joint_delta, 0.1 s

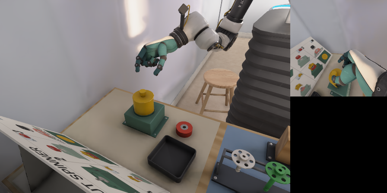R joints -4 17 120 -19 -62 106, 485 -353 201, 80 21 -57, 25 -97 0, 33, tips 15 14 124, 15 80 126, 6 44 74, -10 40 66, -21 39 59. Torso joints 398. Base. Camera 861 -9 486, -57 -55 -61, -65 76 -8

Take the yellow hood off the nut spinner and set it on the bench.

R508482464485530500493t500505500i500495500m500500499r500500500l500500499 B500500500
